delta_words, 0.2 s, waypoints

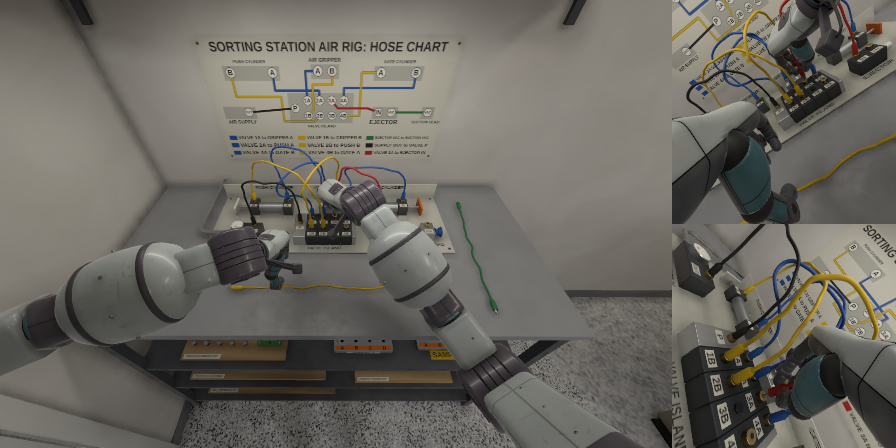R 3 560 640, 14 87 48, -64 -29 71, 0, tips 20 49 152, 34 74 155, 8 59 152. L -141 576 412, 1 100 5, -3 5 -100, 35, tips 23 -20 140, 23 -96 142, 9 -54 93. Base. Head 0 45. Camera 665, 0 71 71, 100 0 0

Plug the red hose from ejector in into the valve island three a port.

R down 2 away 3 tipaway 1 tipright 1t504521491i497486495m500494497 L right 0t500500500i500500500m500500500 B500500500
